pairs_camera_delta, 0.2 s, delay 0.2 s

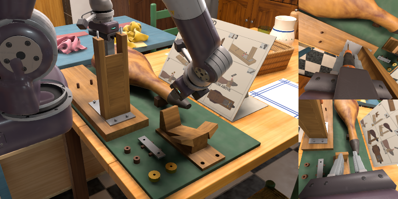R 88 -23 821, -19 23 95, 78 -55 29, 30. L -140 -134 954, 0 87 49, 73 34 -60, 30. Base. Camera 1310, -1 -87 -50

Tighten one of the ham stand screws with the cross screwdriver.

R: position x=+0 y=+0 z=+0 | L: position x=+0 y=+2 z=+3 rotation rx=+0.0 ry=+0.0 rz=+0.0 grip=-30 | base forward=+0 left=+0 turn_left=+0.0
